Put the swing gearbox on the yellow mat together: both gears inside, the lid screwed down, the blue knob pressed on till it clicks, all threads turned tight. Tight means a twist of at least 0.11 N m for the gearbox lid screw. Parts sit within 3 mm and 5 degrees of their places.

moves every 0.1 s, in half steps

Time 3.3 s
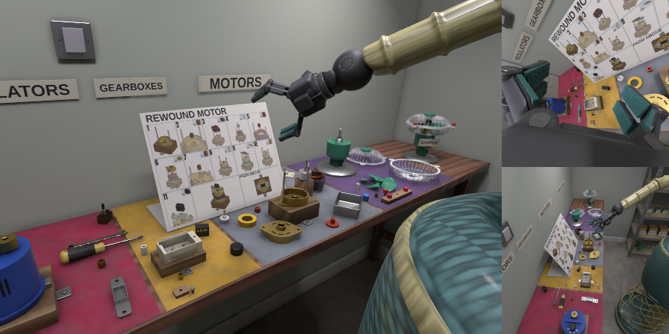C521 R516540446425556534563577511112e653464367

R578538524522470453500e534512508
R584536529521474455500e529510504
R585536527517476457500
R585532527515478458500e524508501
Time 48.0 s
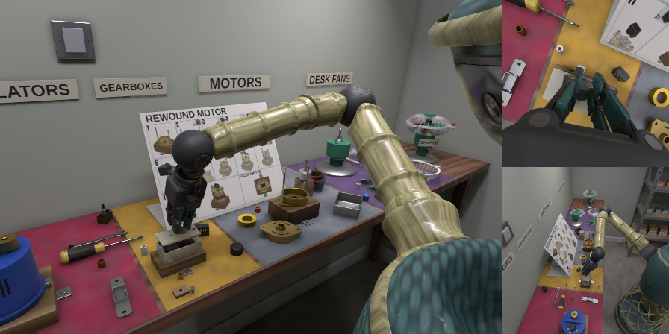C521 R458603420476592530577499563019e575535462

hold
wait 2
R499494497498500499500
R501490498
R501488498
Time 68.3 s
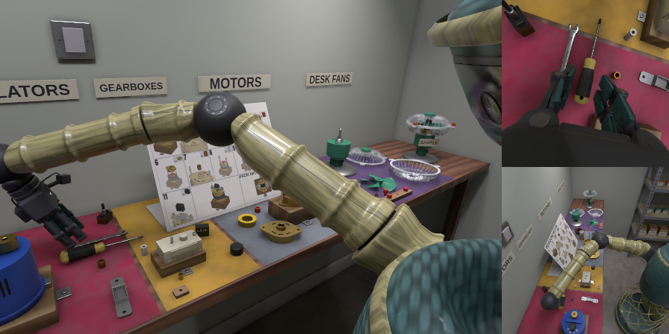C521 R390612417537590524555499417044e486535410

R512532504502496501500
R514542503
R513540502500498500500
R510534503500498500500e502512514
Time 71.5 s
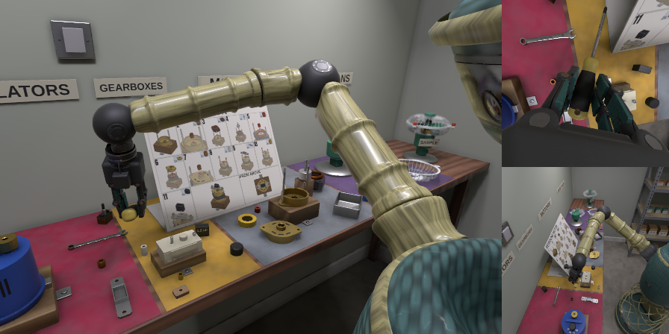C521 R431593422495598521598500522033e546520447

R589478523484418492500e611548563
R591478524486418488500e601550553
R593480525488416485500e590550544
R594482527490418484500e581548535
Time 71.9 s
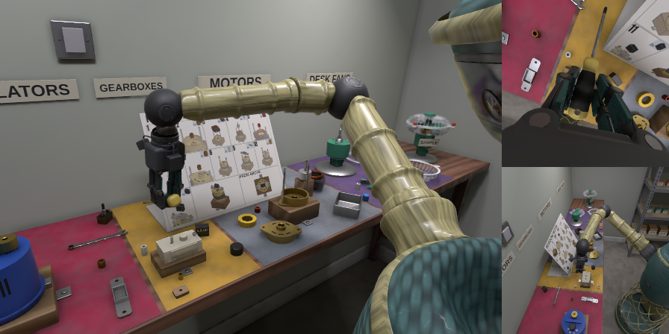C521 R451588426493600506565500576033e569530459

R597482529491418482500e575544529
R598482532494418481500e569540524
R600486537497420480500e565538517
R599492539499422479500e564538515
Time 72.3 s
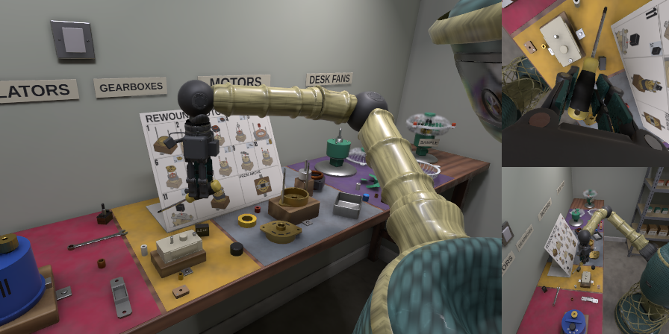C521 R473585433503600500509500600033e586540465

R599504539503426481500e565540513
R595518539505430482500e563544512
R573540533505440485500
R547558522504454488500
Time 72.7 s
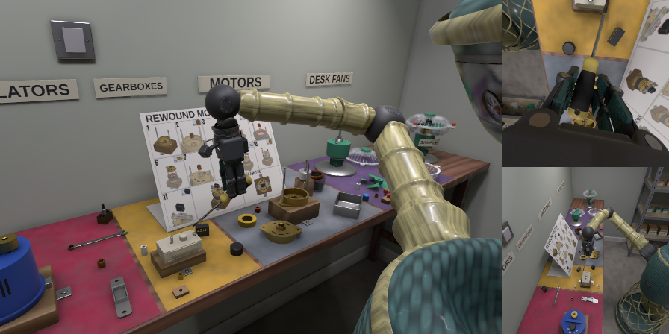C521 R493589441513599507457499590033e600550467

R515556505502470492500
R491542491502484496500
R476516481
R470492476499498502500
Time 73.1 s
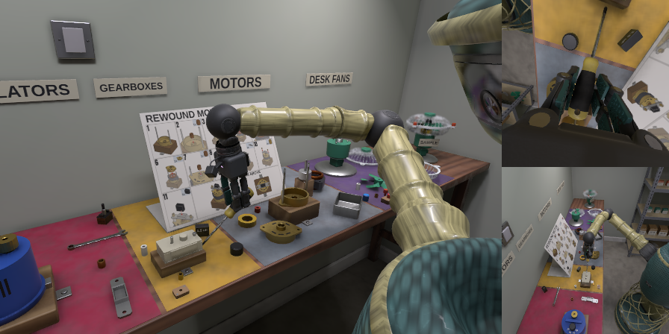C521 R493598440515598510444500583033e599551468

R466474474495500504500
R464468473494500508500
R464466473494500508500e477488497
R464468473494500508500
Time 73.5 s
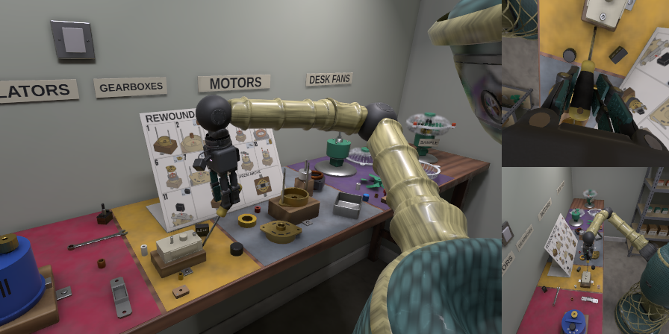C521 R486592435511599507444500583033e593547467

R462472474494500508500
R460474473495500509500
R461478471495500509500
R462482469494500508500
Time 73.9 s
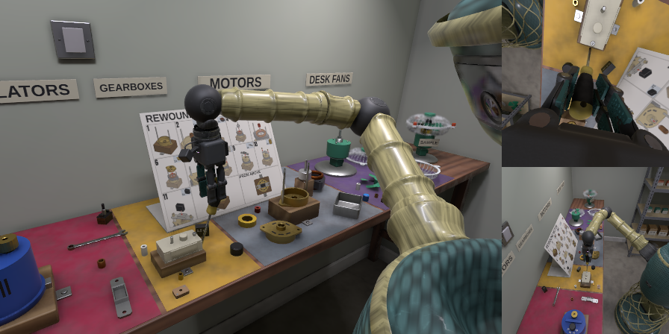C521 R477587429506600504444500583032e586542465

R459486470494500508500
R459488470495500509500e471492496
R468490475496498507500
R478490482497494505490
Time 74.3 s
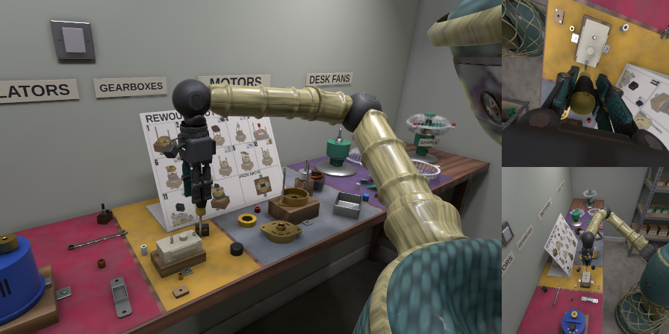C521 R469584423501600501443500582032e580539464

R489480490497482505500
R502466496498468504500
R508450497499452502500
R509440496501440498500e495494497
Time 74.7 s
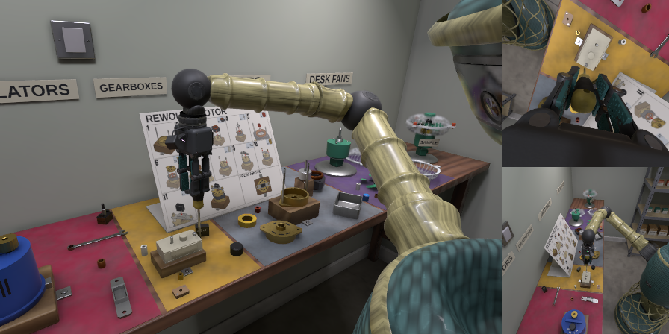C521 R468577422499600499425500566032e580538464

R506440492501432498500e487496498
R503446490500426500500e486496497
R502456487500420500500e484496496
R499466484502412501500e481498497
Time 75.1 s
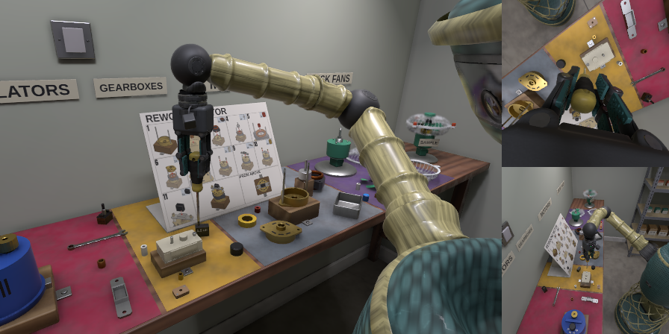C521 R469565420500600499401500516031e577537463

R496478482502408501500e478504500
R496488482501406498500e477508502
R497496485501404498500e478514504
R496502489500404500500e485512503
